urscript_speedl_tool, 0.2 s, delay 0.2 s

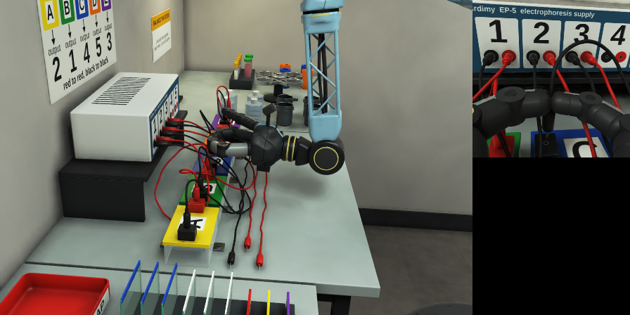R -55 416 1087, -98 -4 21, 21 1 98, 0, tips 0 -12 156, 30 123 158, 0 9 158, -30 118 163. Base. Camera 550, 1 39 92, 100 -2 0

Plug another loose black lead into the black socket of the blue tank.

speedl(in_tool([-0.020, -0.001, 0.011, 0.00, 0.00, 0.00]), a=5)
rq_move(255)
set_thumb([0.000, 0.000, 0.000])
set_index([0.000, 0.000, 0.000])
set_middle([0.000, 0.000, 0.000])
set_ring([0.000, 0.000, 0.000])
set_base([0.000, 0.000, 0.00])
